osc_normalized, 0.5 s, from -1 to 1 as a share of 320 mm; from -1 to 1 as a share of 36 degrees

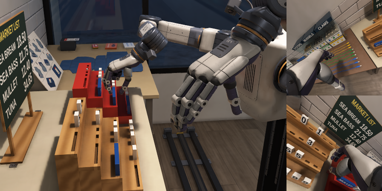R 536 -171 182, 19 -4 -98, 96 -21 19, 22, tips 15 28 124, 24 65 125, 6 66 125, -10 40 66, -22 39 59. L 511 432 365, 0 0 -100, -100 0 0, 96, tips 15 12 123, 21 -106 124, 4 -106 125, -13 -107 122, -28 -104 102. Camera 778 891 620, -28 -88 -39, -95 31 -1

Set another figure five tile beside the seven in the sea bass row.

[0.088, 0.310, -0.158, 0.000, -0.023, -0.004, 0.54, 0.000, 0.000, 0.000, 0.000, 0.000, 0.000, 0.000, 0.000, 0.000, 0.000, 0.000, 0.000, 0.000, 0.000, 0.000, 0.000, 0.000, 0.000, 0.000, 0.000, 0.000, -1.00, 0.000, 0.000, 0.000, 0.000, 0.000, 0.000, 0.000, 0.000, 0.000, 0.000, 0.000, 0.000, 0.000, 0.000, 0.000]
